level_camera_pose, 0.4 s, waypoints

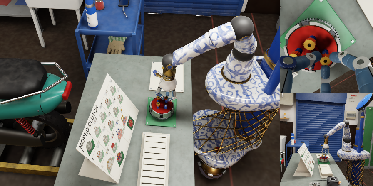R 125 1102 909, 0 100 1, 97 0 23, 19, tips 0 -19 146, 13 7 146, -17 7 147. Base. Camera 1212, -1 76 65, 100 1 0
R531776477500600501597500523019t500500500i500500500m500500500 B500500500

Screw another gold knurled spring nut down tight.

R531775477500600500543500590024t500498500i504503500m498503500
